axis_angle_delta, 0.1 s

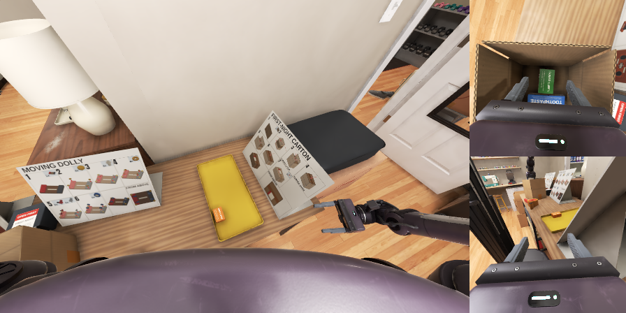R 285 -328 132, -3 98 -21, 100 4 0, 80. L 49 804 174, -21 34 -91, 84 54 1, 78. Base. Head 0 54. Camera 125 1 751, 59 0 -81, 0 -100 0

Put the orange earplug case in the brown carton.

right position: 0.0 0.0 0.0
left position: 0.7 -0.7 5.9; rotation: -0.41 0.29 -0.86 3.8
base: 0.0 0.0 0.0
head: -0.2 0.0
